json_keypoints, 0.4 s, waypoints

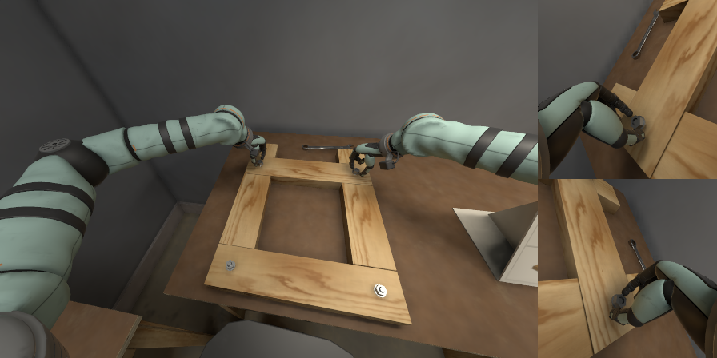R 616 -165 57, 0 -1 -100, 79 61 -1, 15, tips 13 20 105, 13 58 105, 6 37 62. L 608 149 60, -1 -1 -100, -94 34 1, 14, tips 13 -20 104, 12 -58 106, 6 -37 62. Base. Camera 171 17 460, 66 16 -74, 19 -98 -4
{"right": {"points": [616.8, -163.1, 177.4, 602.7, -175.4, 57.6, 630.2, -154.0, 57.2], "thumb": [12.9, 19.8, 104.8], "index": [13.1, 57.9, 105.5], "middle": [5.6, 36.6, 62.1]}, "left": {"points": [609.1, 149.7, 180.3, 591.8, 154.9, 60.4, 624.2, 143.1, 60.2], "thumb": [12.8, -20.3, 104.5], "index": [12.4, -58.2, 105.6], "middle": [5.6, -36.7, 61.9]}, "base": [0.0, 0.0, 0.000]}

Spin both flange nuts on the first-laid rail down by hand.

{"right": {"points": [617.9, -163.2, 177.0, 615.2, -180.8, 57.1, 619.8, -146.1, 57.0], "thumb": [12.5, 20.4, 104.8], "index": [13.1, 57.9, 105.4], "middle": [5.6, 36.7, 61.9]}, "left": {"points": [609.0, 149.0, 179.0, 593.1, 140.7, 59.2, 623.8, 155.7, 58.9], "thumb": [13.1, -20.7, 104.5], "index": [12.3, -57.9, 105.6], "middle": [5.1, -36.5, 62.2]}, "base": [0.1, 0.1, 0.000]}
